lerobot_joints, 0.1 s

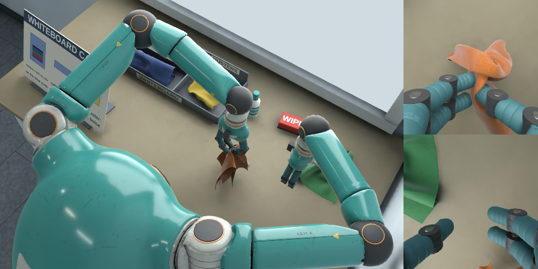R joints 97 81 -72 114 95 -84 -125, 464 -269 131, -1 -1 -100, -100 0 1, 34, tips 0 -26 146, 12 25 147, -12 25 147. L joints 132 29 -95 97 -71 71 0, 411 -78 149, 0 0 -100, 0 -100 0, 0, tips 0 12 145, 12 -3 146, -12 -5 147. Torso joints 409. Base. Camera -176 -375 1264, 44 30 -85, 60 -80 3
{"right_j1.pos": 97.1, "right_j2.pos": 81.2, "right_j3.pos": -71.9, "right_j4.pos": 113.6, "right_j5.pos": 94.9, "right_j6.pos": -84.2, "right_j7.pos": -125.1, "right_grip.pos": 27, "right_thumb_x.pos": 0.0, "right_thumb_y.pos": -26.2, "right_thumb_z.pos": 145.5, "right_index_x.pos": 11.5, "right_index_y.pos": 25.0, "right_index_z.pos": 146.5, "right_middle_x.pos": -11.5, "right_middle_y.pos": 25.0, "right_middle_z.pos": 146.8, "left_j1.pos": 131.8, "left_j2.pos": 29.1, "left_j3.pos": -95.3, "left_j4.pos": 96.5, "left_j5.pos": -71.0, "left_j6.pos": 71.0, "left_j7.pos": -0.3, "left_grip.pos": 0, "left_thumb_x.pos": 0.0, "left_thumb_y.pos": 11.8, "left_thumb_z.pos": 144.8, "left_index_x.pos": 11.5, "left_index_y.pos": -3.0, "left_index_z.pos": 146.1, "left_middle_x.pos": -11.5, "left_middle_y.pos": -4.7, "left_middle_z.pos": 146.6, "t1.pos": 408.7, "forward.pos": 0.0, "left.pos": 0.0, "turn_left.pos": 0.0}

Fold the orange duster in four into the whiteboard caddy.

{"right_j1.pos": 97.1, "right_j2.pos": 81.2, "right_j3.pos": -71.9, "right_j4.pos": 113.5, "right_j5.pos": 94.9, "right_j6.pos": -84.2, "right_j7.pos": -125.1, "right_grip.pos": 27, "right_thumb_x.pos": 0.0, "right_thumb_y.pos": -26.3, "right_thumb_z.pos": 145.5, "right_index_x.pos": 11.5, "right_index_y.pos": 25.5, "right_index_z.pos": 146.5, "right_middle_x.pos": -11.5, "right_middle_y.pos": 25.1, "right_middle_z.pos": 146.7, "left_j1.pos": 131.8, "left_j2.pos": 28.9, "left_j3.pos": -95.3, "left_j4.pos": 96.3, "left_j5.pos": -70.9, "left_j6.pos": 71.1, "left_j7.pos": -0.3, "left_grip.pos": 0, "left_thumb_x.pos": 0.0, "left_thumb_y.pos": -12.9, "left_thumb_z.pos": 131.3, "left_index_x.pos": 11.5, "left_index_y.pos": 15.6, "left_index_z.pos": 135.6, "left_middle_x.pos": -11.5, "left_middle_y.pos": 15.1, "left_middle_z.pos": 135.9, "t1.pos": 408.6, "forward.pos": 0.0, "left.pos": 0.0, "turn_left.pos": 0.0}
